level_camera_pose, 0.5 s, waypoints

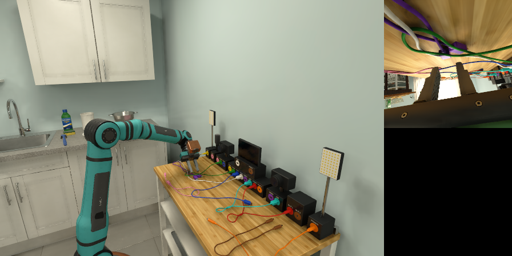R -1 575 1126, 28 65 -71, 93 0 37, 29. Camera 1482, -1 27 96, 100 3 0
R500644532528565429593500537029

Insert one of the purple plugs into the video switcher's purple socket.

R502646526529565430592500539023
